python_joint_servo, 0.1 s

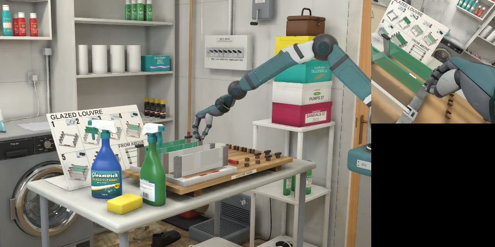R joints 65 35 89 13 24, 373 -606 161, 29 -3 -96, 10 -99 6, 9, tips 15 36 124, 21 60 125, 4 58 125. Torso joints 606. Base. Camera 1684 657 520, -69 -71 -17, -72 70 1
arm.servo_j([1.134, 0.610, 1.552, 0.228, 0.424])
arm.gripper.move(0.009)
arm.move_thumb(0.015, 0.036, 0.124)
arm.move_index(0.021, 0.060, 0.125)
arm.move_middle(0.004, 0.058, 0.125)
torso.move(0.606)
base.move(0.000, 0.000, 0.000)

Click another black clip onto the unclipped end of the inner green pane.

arm.servo_j([1.135, 0.614, 1.554, 0.223, 0.424])
arm.gripper.move(0.000)
arm.move_thumb(0.016, 0.053, 0.118)
arm.move_index(0.020, 0.051, 0.121)
arm.move_middle(0.004, 0.051, 0.122)
